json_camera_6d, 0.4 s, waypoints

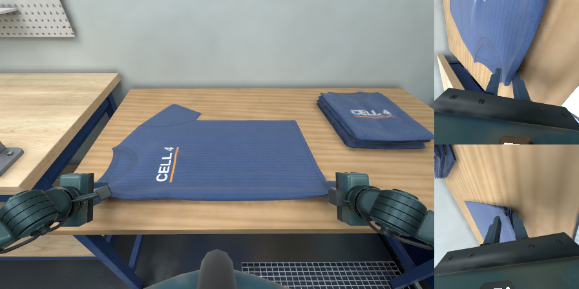R 307 125 551, 1 5 100, 1 100 -5, 26. L -314 127 547, 1 5 100, 1 100 -5, 26. Base. Head 0 42. Camera 1290, 0 -74 -67
{"right": {"position": [0.307, 0.125, 0.551], "rotation": [1.000, -0.009, -0.005, 0.009, 0.999, -0.049], "gripper": 0.026}, "left": {"position": [-0.314, 0.127, 0.547], "rotation": [1.000, -0.008, -0.006, 0.007, 0.999, -0.051], "gripper": 0.026}, "base": [0.000, 0.000, 0.000], "head": [-0.001, 0.735]}

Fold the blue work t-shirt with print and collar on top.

{"right": {"position": [0.308, 0.129, 0.544], "rotation": [1.000, -0.009, -0.005, 0.009, 0.998, -0.066], "gripper": 0.031}, "left": {"position": [-0.316, 0.130, 0.541], "rotation": [1.000, -0.008, -0.006, 0.007, 0.998, -0.069], "gripper": 0.031}, "base": [0.000, 0.000, 0.000], "head": [-0.001, 0.734]}
